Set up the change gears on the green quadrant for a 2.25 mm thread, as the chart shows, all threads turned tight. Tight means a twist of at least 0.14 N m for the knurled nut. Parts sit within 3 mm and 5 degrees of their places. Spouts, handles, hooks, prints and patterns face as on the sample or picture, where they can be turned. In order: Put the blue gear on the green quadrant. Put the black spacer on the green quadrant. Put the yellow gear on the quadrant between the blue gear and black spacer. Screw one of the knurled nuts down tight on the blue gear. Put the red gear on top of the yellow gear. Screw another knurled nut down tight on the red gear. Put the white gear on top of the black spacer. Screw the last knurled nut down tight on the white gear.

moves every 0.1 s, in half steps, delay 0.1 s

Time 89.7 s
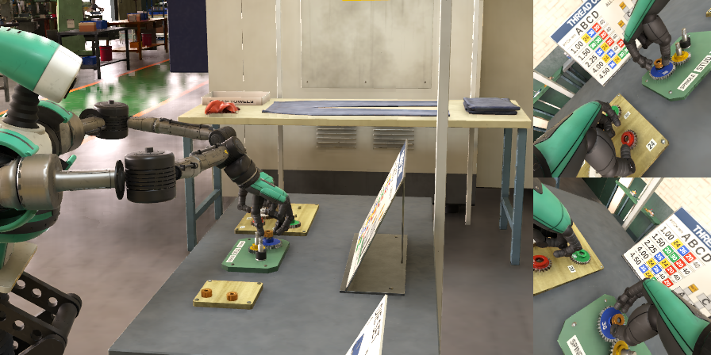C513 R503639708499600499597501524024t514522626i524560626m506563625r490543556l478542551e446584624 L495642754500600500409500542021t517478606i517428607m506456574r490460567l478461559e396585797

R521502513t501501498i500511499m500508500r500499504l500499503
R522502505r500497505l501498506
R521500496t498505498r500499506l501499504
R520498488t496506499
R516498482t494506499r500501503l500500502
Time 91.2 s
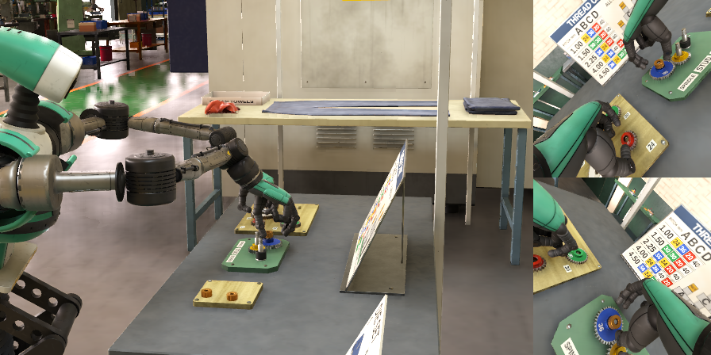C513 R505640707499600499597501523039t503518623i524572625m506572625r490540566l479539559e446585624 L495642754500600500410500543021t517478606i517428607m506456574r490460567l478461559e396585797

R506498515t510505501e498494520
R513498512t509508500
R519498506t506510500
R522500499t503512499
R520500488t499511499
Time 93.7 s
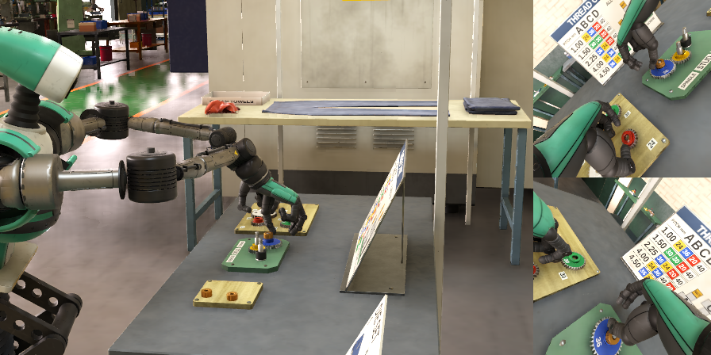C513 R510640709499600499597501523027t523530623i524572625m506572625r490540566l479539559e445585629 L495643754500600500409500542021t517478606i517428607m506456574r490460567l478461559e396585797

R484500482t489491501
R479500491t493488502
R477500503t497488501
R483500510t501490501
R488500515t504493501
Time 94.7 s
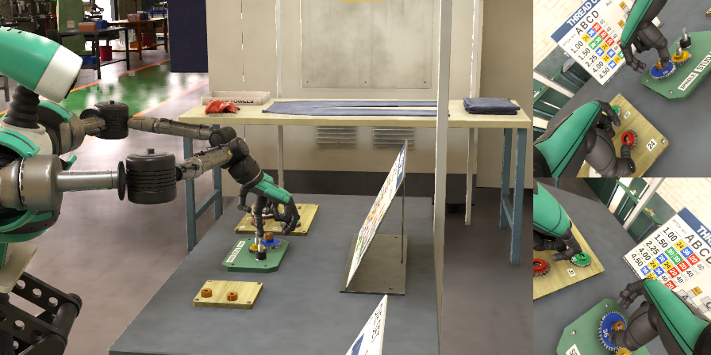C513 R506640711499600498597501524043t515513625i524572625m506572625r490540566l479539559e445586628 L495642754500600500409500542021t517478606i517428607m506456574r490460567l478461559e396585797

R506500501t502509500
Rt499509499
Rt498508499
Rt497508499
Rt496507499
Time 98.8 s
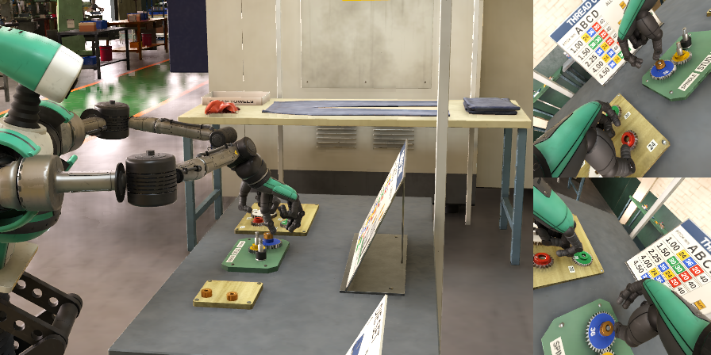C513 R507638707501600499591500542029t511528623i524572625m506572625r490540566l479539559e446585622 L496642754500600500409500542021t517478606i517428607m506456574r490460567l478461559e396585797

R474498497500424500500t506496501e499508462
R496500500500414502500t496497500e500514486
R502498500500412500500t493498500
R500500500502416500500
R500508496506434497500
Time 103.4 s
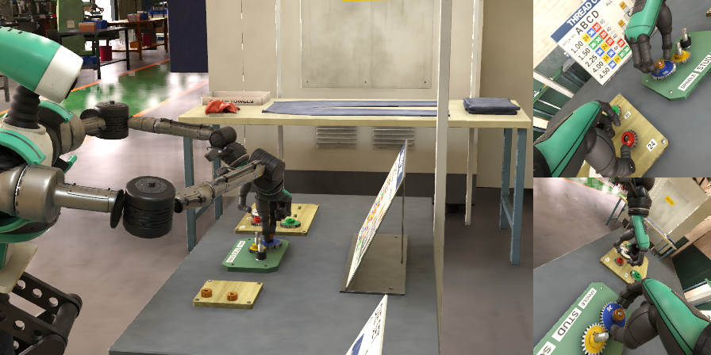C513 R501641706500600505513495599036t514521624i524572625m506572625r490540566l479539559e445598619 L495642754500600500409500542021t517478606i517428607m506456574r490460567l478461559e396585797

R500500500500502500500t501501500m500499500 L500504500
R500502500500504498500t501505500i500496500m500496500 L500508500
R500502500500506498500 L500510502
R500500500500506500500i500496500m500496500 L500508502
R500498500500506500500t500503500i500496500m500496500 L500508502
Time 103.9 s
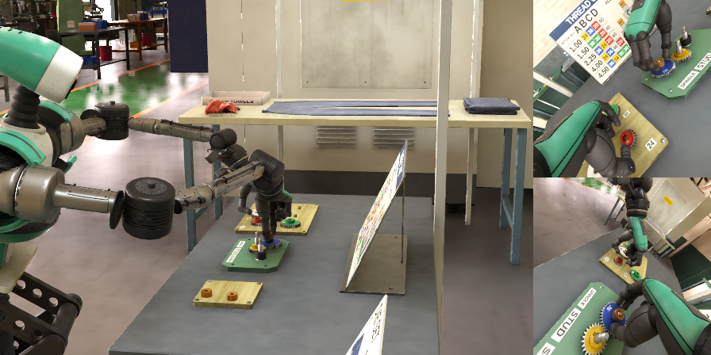C513 R501641707501600505515495599029t515525624i524569625m506568625r490540566l479539559e445598618 L495644754500600500409500543021t517478606i517428607m506456574r490460567l478461559e396586797

R500498500500506500500t500503500i500496500m500496500 L500508500
R500500500500506500500i500496500m500496500 L500510498
R498500500500508500500t499503500i500496500m500496500 L498510498502500498500
R498498500500520500500t499503500i500496500m500496500 L498508500
R498498500500532500500t500503500i500496500m500501500e501486478 L498506500
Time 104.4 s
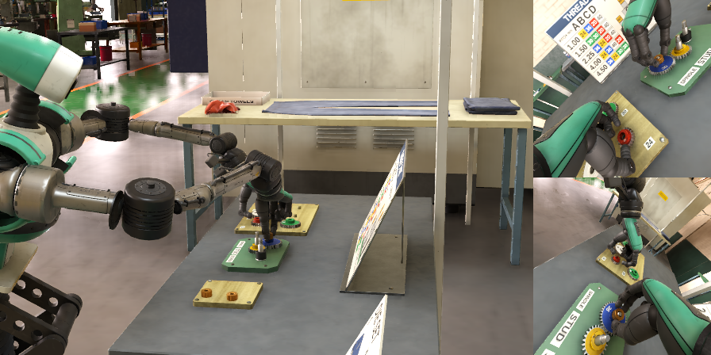C513 R501641707501600505521495598019t515529624i524564625m506563625r490540566l479539559e445598616 L495647754501600501409500543021t517478606i517428607m506456574r490460567l478461559e396586797

R498498500500536500500t500501500i500496500
R500498500500538500500t501506498i499498499m500496498 L500500500
R498500500500538500500t502517495i498493498m499490497r500500497l500500498
R498500500500538500500t502516495
R500498500500538500500t503518494i498492497m499490496l501500497
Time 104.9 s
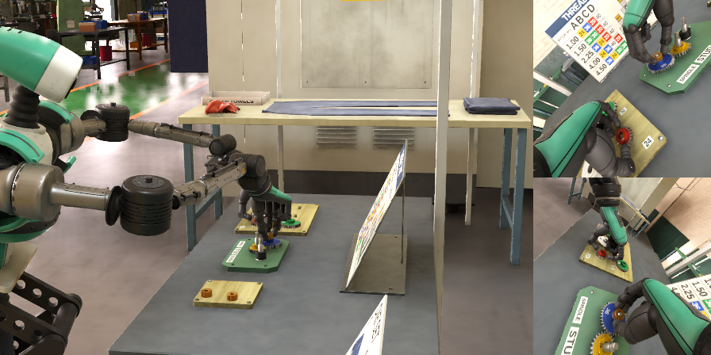C513 R501641707503600504552495586015t514532624i524561625m506562625r490540565l479539559e445595612 L495648754501600501409500542021t517478606i517428607m506456574r490460567l478461559e396587797

R500500500500538500500t503520493i498490496m500489495r500500497l501501497
R500500502500538500500t503522492i498489496m500489495
R498498502500540500500r500500497l500500498e503486510
R498500500500540500500r499500497l500500498
R500500500500538500500l500500498
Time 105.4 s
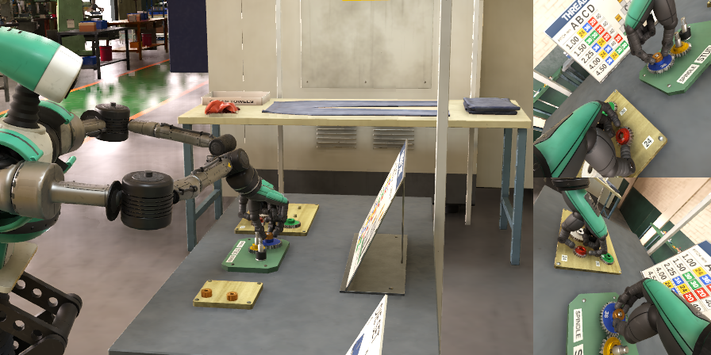C513 R501641707505600503579495562013t515532624i524560625m506561625r491540561l479540555e445592613 L495648754501600501409500543021t517478606i517428607m506456574r490460567l478461559e396587797

R500500502500538500500r500501497l500501498
R498500502500538500500r500501498l500501498
R498500500500538500500t503523491i498489496m500488495
R500500500500538500500t504526489i498487495m499486494r500501499l500501499
R500500502498538500500t504525490i498488495m499487494e500492534
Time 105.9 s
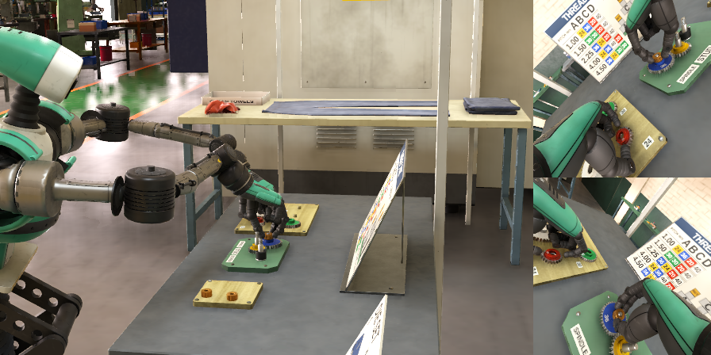C513 R501641707506600501595494530013t514533624i524560625m506562625r490541557l479541552e445591618 L495647754501600501409500543021t517478606i517428607m506456574r490460567l478461559e396587797

R500500500498540500500t504521492i498490496m499488494r500501499l500501499
R500500500500540500500t506524491i497489496m500486494r499501499
R500500498500538500500t508527488i497489495m500484492
R500500498500538500500t510530486i497487495m499482491r500501500
R498500498500538500500t512530487r500501500
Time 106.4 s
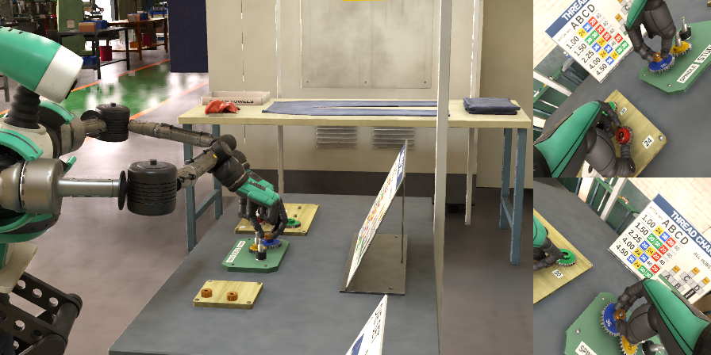C513 R501641707506600499600494495012t509533623i524558624m507563625r490542556l478542551e445591628 L495648755501600501409500542021t517478606i517428607m506456574r490460567l478461559e396587797

R498500498500530500500t513530487m499481491
R500500496500520500500t514529487
R498498498500496500500
Rt516530486
hold
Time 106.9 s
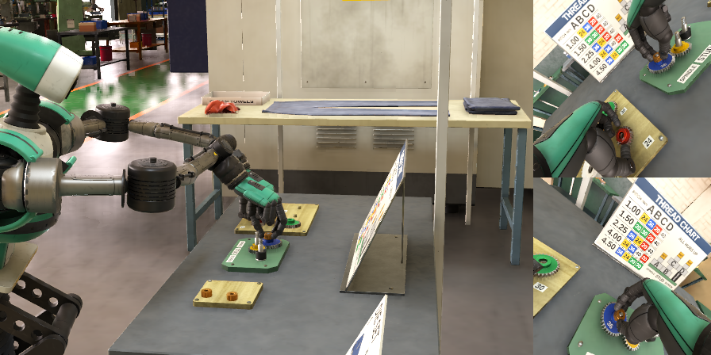C513 R501641708506600498597493476011t508534623i524558624m508563626r490543556l478542551e444591634 L495648755501600501409500543021t517478606i517428607m506456574r490460567l478461559e396587797

Rm497480490
hold
R500500500500502500500t515530486
R498500498500514500500
R498500498500528502500t516531485m497479489
R500500498500536502500
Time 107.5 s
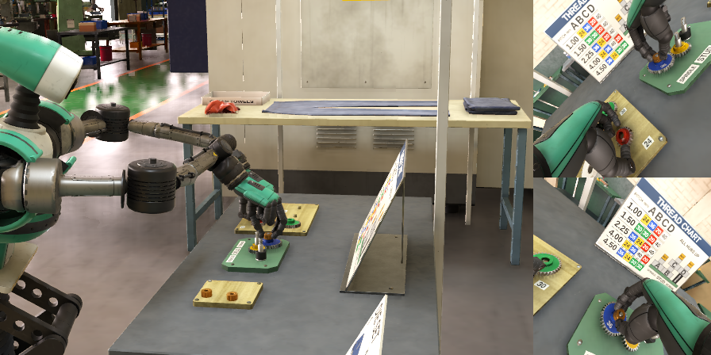C513 R501641707507600498597493476012t510533623i524558624m508563626r490543556l478542551e444591634 L495647754501600501409500543021t517478606i517428607m506456574r490460567l478461559e396587797

R498498500500494498500t517531486
R498498500500478498500t518531485m493477488
hold
hold
Rt518532485
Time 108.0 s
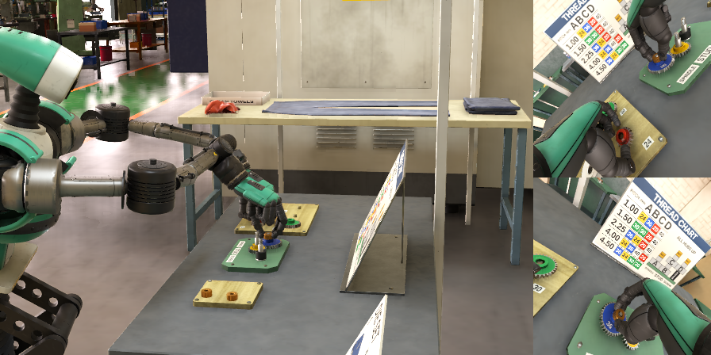C513 R501641707507600498596493472013t511533623i525558625m511563625r490543556l478542551e444592635 L495647754501600501409500543021t517478606i517428607m506456574r490460567l478461559e396587797

Rt514525490i497490496m495481490 Lt500497500i500502500
Rt505509498i499497499m498494498 Lt500495500i500505500
Rt500499500i500501500m501500500
Rt500499500i500502500m501501500 Li500505500
Rt501498500i500502500m501501500 Lt500498500i500505500
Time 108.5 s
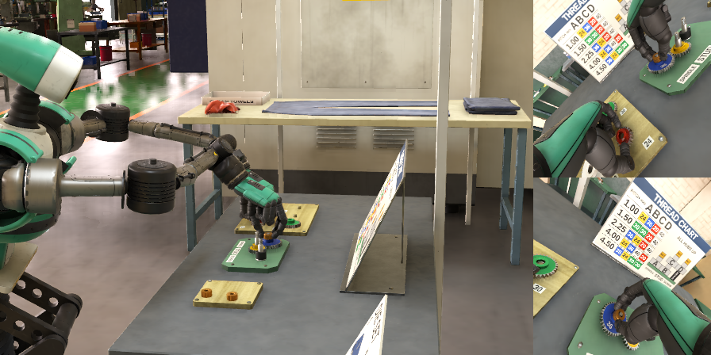C513 R501641707506600497596493472014t510532623i525559625m510564626r490543556l478542551e444592635 L495648754501600501409500543016t517475607i517432607m506456574r490460567l478461559e396587797

Rt502498500i500503500m500502499
Rt502494500i500506500m500505499r500499501l500499501 Lt501498500i501505500
Rt503491500i500512500m497509499r500499502 Lt501497500i501505500
Rt503493501i499509501m497506500r500498506l500499504 Lt500500499i500501499
Rm497502501r500499504l501497505 Lt500497498i501503498m500500498r500500498l501500498
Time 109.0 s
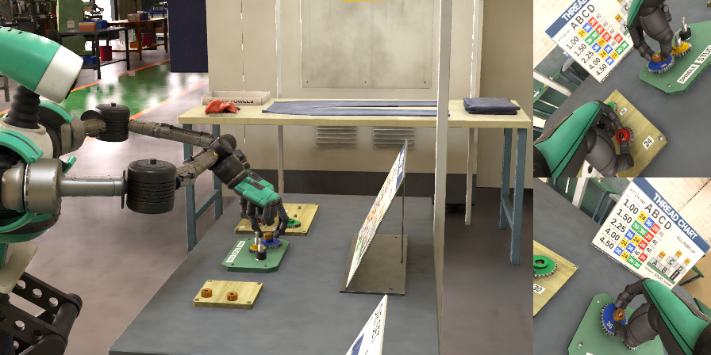C513 R501640707506600497595493471028t512526623i525567625m511570625r490542557l478541551e444592635 L495647754501600501409500543011t518472607i518437608m506456574r490460567l478461559e396587797

Rm498499500l501499506 Lt500493497i501506496m500500497r500500497
Rm498499500r500498503 Li501507496m500500497r500500497l501500497
Rt501500500r500498503l500501503 Lt500492497i501509496m500500497r500500497
R500492500500498500500r500499503l500500502 Lm500500497r500500497l500500498
R498482500500496500500 Lt500495498i501507498m500500497r500500497l500500498
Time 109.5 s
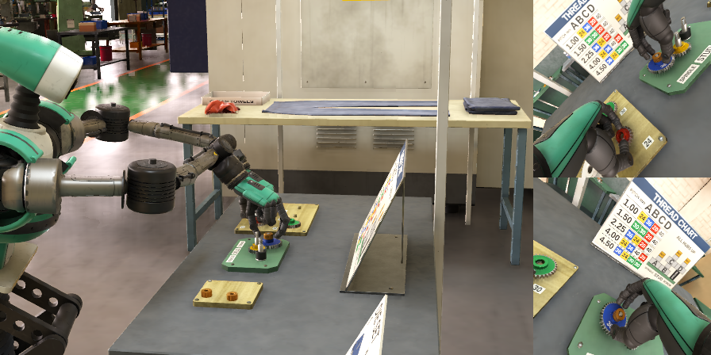C513 R501641707506600497595493471035t514522624i524572626m507572625r490540563l478539558e444592635 L495648754501600501409500543009t517471606i518437607m506456571r490460564l479461557e396587797

R497466496500494500500r500501501 Lt500498499i501505498m500500497r500500497l500500498
R495456487500490502500r500501501 L500498500m500500497r500500497l500499498
R484460462500484502500r500501501e509478439 L500492500m500500497r500499498l500499498
R474470434500480502500r500500501 L500482500500498500500m500499498
R464484413500476502500 L498466498500496500500
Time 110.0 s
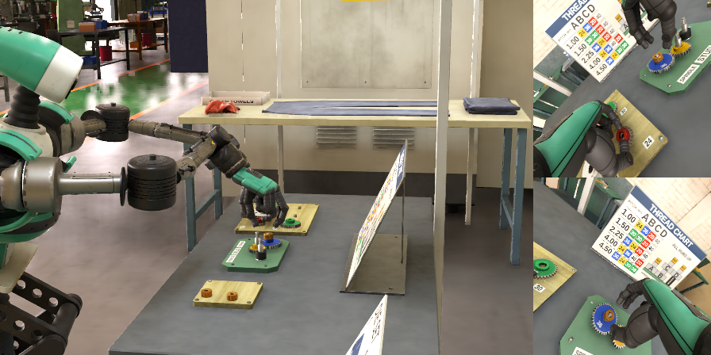C513 R499632704506600498598494479035t515522624i524572626m506572625r490540565l478539559e445588628 L495647755501600501409500542009t518471607i518437608m506456565r490460559l479460553e396587797

R459494402500476502500 L498450496500496500500i501506498r500499499l500499499
R460500400500476504500e479502375 L499432490500494500500t500497498m500500499
R460500400500476504500e468498379 L499426476500492500500t500496498i501507497r499499498l500499499
R458500400500474504500e458500382 L499446441500490500500t500495497i501508496
R458502400498474504500e445504385 L499476411500490500500t500494497r500499499
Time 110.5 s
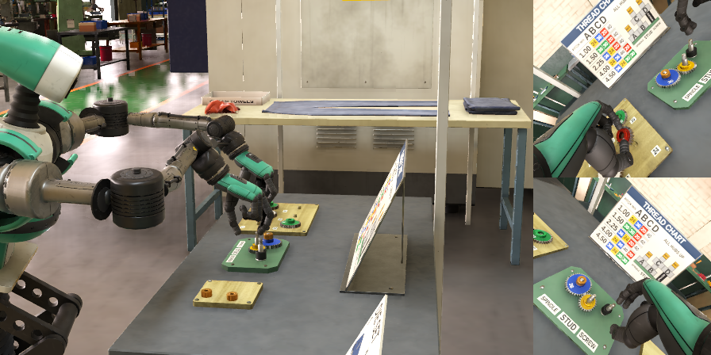C513 R489630679505600499600495501035t515522624i524572626m506572625r490540566l478539559e442588596 L495633752501600501407501538010t518471607i518437608m506455564r490459558l478458552e396583797

R460500400498476504500e435502389 L500492397500490500500t500493496i502509495m500499499l500500499
R460500400500476504500e422498394 L500496395500490500500i502510495r500498499
R460502400500476504500e411498401 L496500397500490502500
R459500402500476504500e402494410 L498498397500490500500
R459502402500476504500 L498500397500490500500
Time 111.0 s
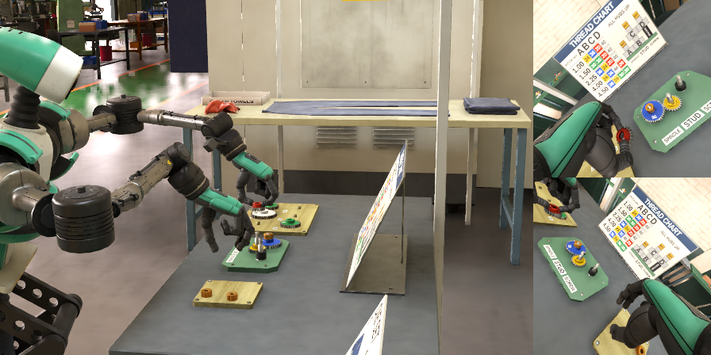C513 R479630655502600499598498522035t515522624i524572626m506572625r490540566l478539559e423588566 L495630728501600501405501530010t518471607i518437608m506455563r490457556l478458551e408580790

R463506407500476502500 L498500399500490500500
R472522430500480502500 L500500413500492500500e548490449
R483540456498484502500 L500504432500494500500e537490456
R492542479498488502500 L499512456500494500500
R499532494500492502500 L499518476
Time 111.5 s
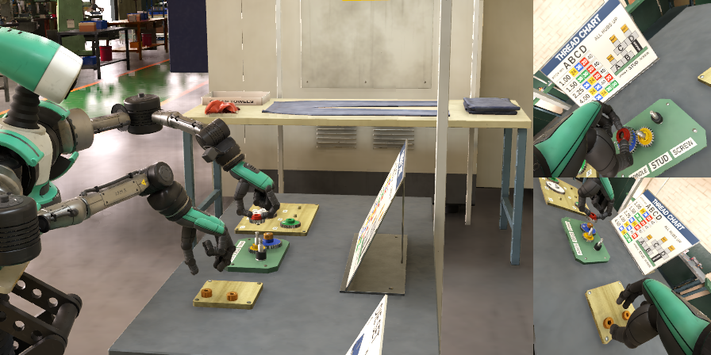C513 R469634632501600499591500542035t515522624i524572626m506572625r490540566l478539559e398587551 L495630702500600501402500522010t518471607i518437608m506455563r490457556l478458551e422578776

R500518500500496502500 L499512490
L500502498498500498500
hold
hold
hold
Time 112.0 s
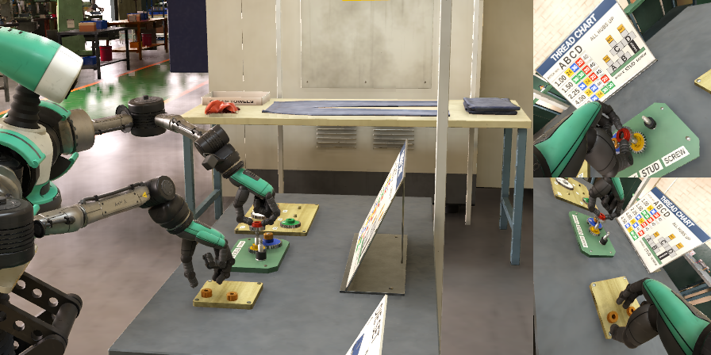C513 R469640630499600499589501546035t515522624i524572626m506572625r490540566l478539559e397588551 L495633698501600500402501519010t518471607i518437608m506455563r490457556l478458551e424579774

hold
L498500500500498500500
L498502502500492500500
L500506502500490500500
L500506500500490500500
L500506500500492500500
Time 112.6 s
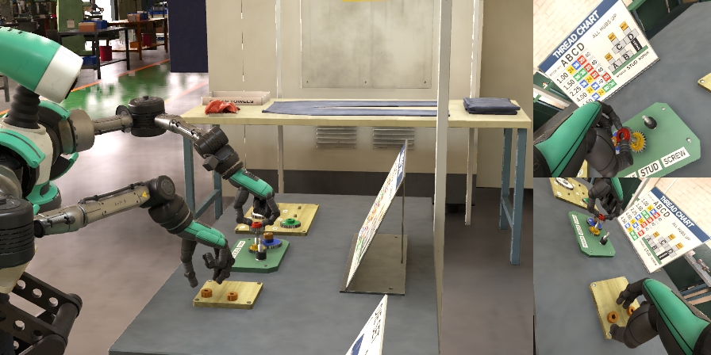C513 R469640630499600499589501546035t515522624i524572626m506572625r490540566l478539559e397588551 L495634698501600500401501515010t518471607i518437608m506455563r490457556l478458551e424580774

L500506500
L500508500502498500500
L498510500
L498510500500500500500
R498504502 L500508500
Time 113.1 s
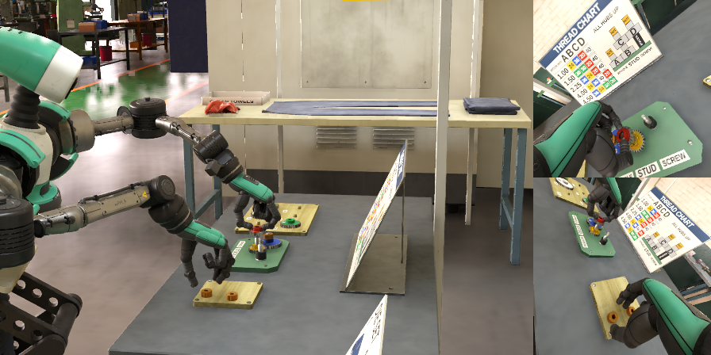C513 R469640630499600499589501546035t515522624i524572626m506572625r490540566l478539559e397588551 L495636698501600501401501511010t518471607i518437608m506455563r490457556l478458551e425580773

R498508502 L500508500
R498510500500498500500 L498508500
R500510500 L498508500
R500510500 L500508500
R498508500 L500510500
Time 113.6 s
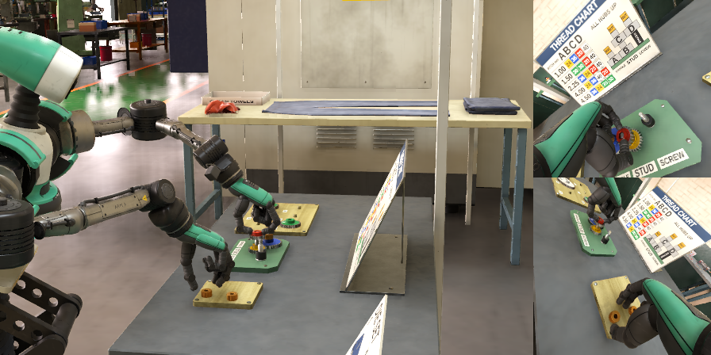C513 R469642631500600499588501547035t515522624i524572626m506572625r490540566l478539559e397589551 L495639698501600501401501511010t518471607i518437608m506455563r490457556l478458551e425582773

R500508500502500500500 L500510500
R500508500 L500508500
R500508500 L500508500
R500508500 L500508502
R500508500 L500506502
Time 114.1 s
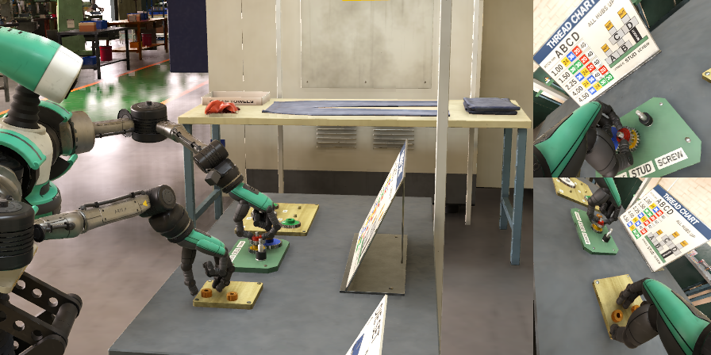C513 R469644631499600500588501547035t515522624i524572626m506572625r490540566l478539559e397589551 L495641698501600501401501511010t518471607i518437608m506455563r490457556l478458551e425583773

L500504502t499493497
hold
R500500500
hold
hold
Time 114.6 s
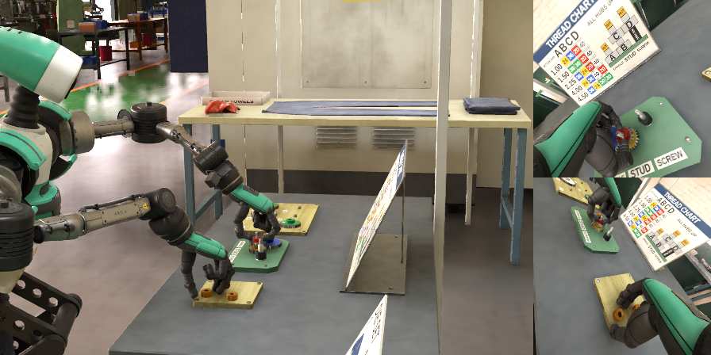C513 R469645631499600500588501547035t515522624i524572626m506572625r490540566l478539559e397589551 L495642698501600501401501511010t518471607i518437608m506455563r490457556l478458551e425583773

L500500500
hold
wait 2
L500498500
hold
hold
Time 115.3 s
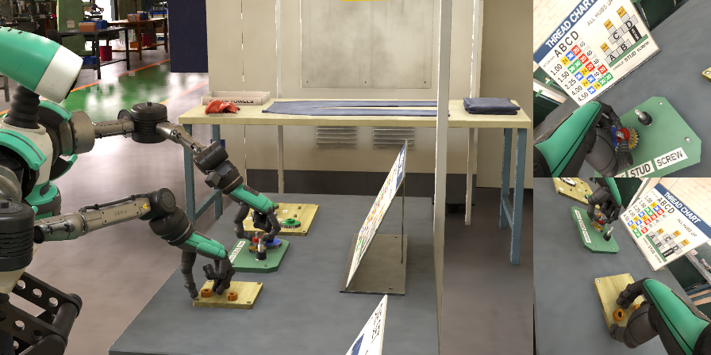C513 R469645631499600500588501547035t515522624i524572626m506572625r490540566l478539559e397589551 L495642698501600501401501511010t517471607i518437608m506455563r490457556l478458551e425583773

hold
Rt500503500i500496500m500497500 L500500500t500495498i502507496
Rt500505500i500494500m500495500 Lt500499499i500502499
Rt500505500i500494500m500495500 Lt500501500i500499500
Rt500504500i500494500m500495500 Lt500502500
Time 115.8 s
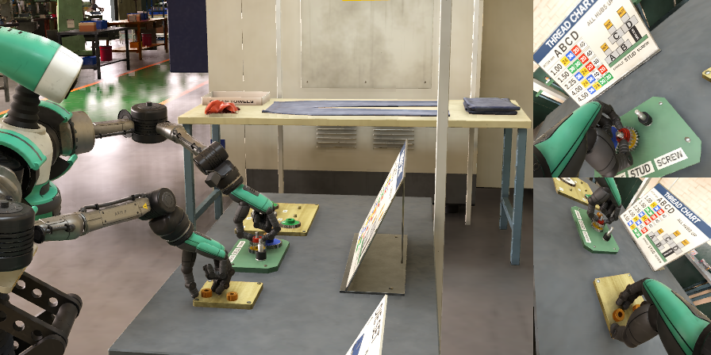C513 R469645631499600500588501547032t515523624i524570626m506571625r490540566l478539559e397589551 L495642698501600501401501511010t517471607i518437608m506455563r490457556l478458551e425583773

Rt500504500i500494500m500495500 Lt500503500i500498500
Rt500504500i500494500m500495500 Lt499503500i499498500
Rt500505500i500494500m500495500 Lt499506500i499493499m500501502r500501502l500501501
Rt500505500i500493500m500495500 Li499493500m500502506r500502503l500501504
Rt500502499i499497499m500499499 Li499495500m500502507r500502507l500501503
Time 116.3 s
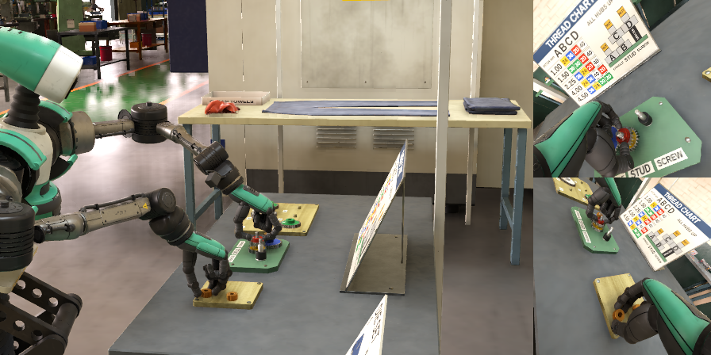C513 R469645631499600500588501547017t515529625i524560626m506562625r490540566l478539559e397589551 L495642698501600501401501511017t517475607i517433608m506455563r490457556l478459551e425583773

Rt501508497i499496498m500497498r500500499l501500499 Lm500501507r500500504l501501505
Rt501515495i498494497m500495497r500500497l501500497 Lm500500506r500501503
Rt502517495i498492497m500494497 Lr500500502l500500503
R500498500500498500500r500500497l501500497 Ll500500502
R500490500500496500500m499493497r500500497l501500498 L500492502r500500502
